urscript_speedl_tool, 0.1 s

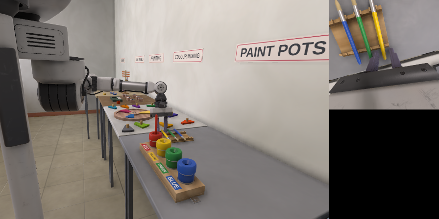R 1 327 895, 8 97 -25, -95 0 -31, 30. Base. Camera 1130, 1 23 97, 100 -5 0

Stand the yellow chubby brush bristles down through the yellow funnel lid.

speedl(in_tool([0.000, 0.000, 0.000, 0.00, 0.00, 0.00]), a=5)
rq_move(235)
set_base([0.000, 0.000, 0.00])
